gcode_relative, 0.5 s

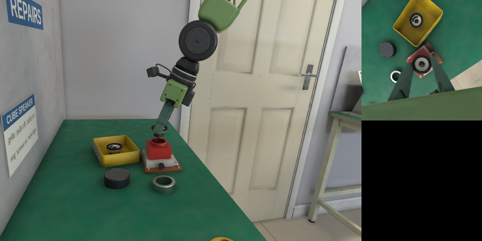R 893 86 97, 34 3 -94, 10 -99 0, 42. Camera 712 664 302, 20 -94 -28, -97 -23 8

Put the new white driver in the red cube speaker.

G91 G1 X-2.3 Y3.5 Z-1.8 A0.1 B0.1 C0.1 S37.1
